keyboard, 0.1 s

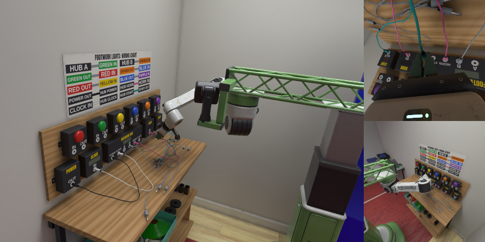R -92 595 1379, -41 75 52, -44 34 -83, 11. Base. Camera 753, 3 33 94, 100 -9 0

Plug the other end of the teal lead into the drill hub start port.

> a18 f10 w8 x11
